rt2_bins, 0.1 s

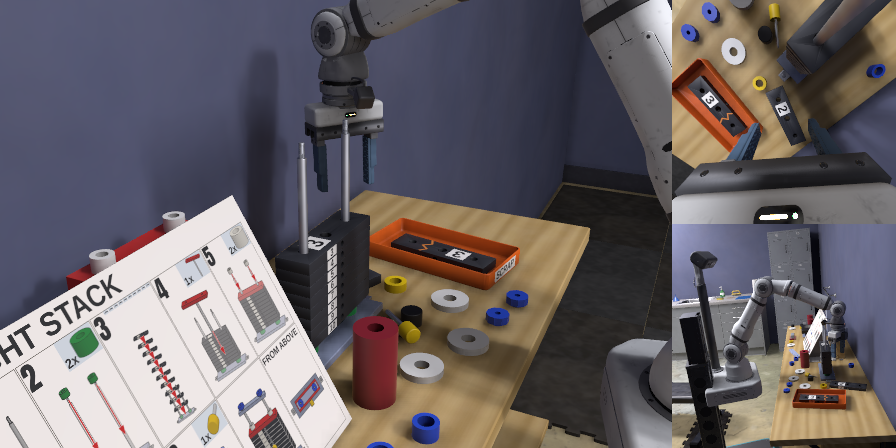R 555 -261 998, -3 2 -100, 81 59 -2, 68. Camera 347 801 1378, 19 -90 -39, -98 -21 0

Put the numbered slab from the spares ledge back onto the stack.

0 133 121 112 127 127 142 97
